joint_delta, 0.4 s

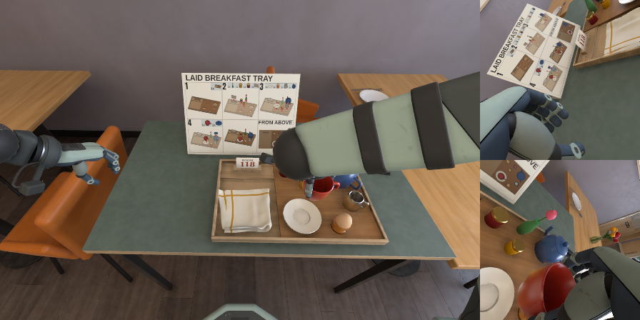R joints 152 7 45 126 69 -19 39, 415 -184 198, -13 -16 -98, 78 -63 0, 61, tips 13 1 105, 18 73 106, 4 74 106, -11 70 102. L joints 148 80 55 113 68 -20 -90, 434 333 205, 0 -1 -100, -77 64 -1, 33, tips 13 -16 104, 18 -62 105, 3 -63 105, -10 -63 102. Torso joints 678. Base. Head 0 49. Camera 131 2 608, 66 0 -75, 0 -100 0

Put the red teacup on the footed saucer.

R379456457522469618611485t500517501i499490499m500493499r501496500 L501501500501501500500501t500500500i500500500m500499500r500500500 B500500500
